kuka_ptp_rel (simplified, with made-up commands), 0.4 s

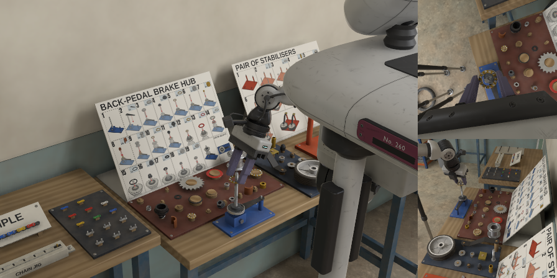R joints 77 106 -94 128 -61 60 -48, 606 11 150, -1 43 -90, 100 0 -1, 40. Torso joints 657. Camera -442 791 948, 74 -49 -47, -55 -84 1

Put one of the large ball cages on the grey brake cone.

PTP_REL {A1 -2.09, A2 -3.42, A3 -8.17, A4 -0.28, A5 -7.38, A6 -4.68, A7 0.40}
GRIP(34.1)
